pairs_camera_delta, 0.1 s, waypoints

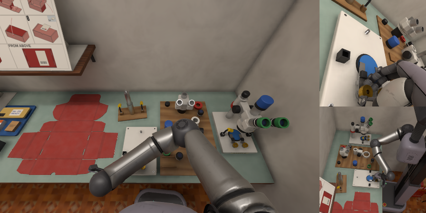R -124 265 595, 0 59 81, 61 -64 47, 16, tips 13 25 104, 20 53 105, 5 53 105, -8 34 49. Base. Camera 684, 0 -59 -81

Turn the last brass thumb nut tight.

position x=+0 y=-1 z=-1 rotation rx=+0.3 ry=-10.6 rz=-14.5 grip=+1 thumb thumb_x=+0 thumb_y=-1 thumb_z=+0 index index_x=+1 index_y=+2 index_z=+0 middle middle_x=+0 middle_y=+2 middle_z=+0 ring ring_x=+0 ring_y=+0 ring_z=+1 | base forward=+0 left=+0 turn_left=+0.0
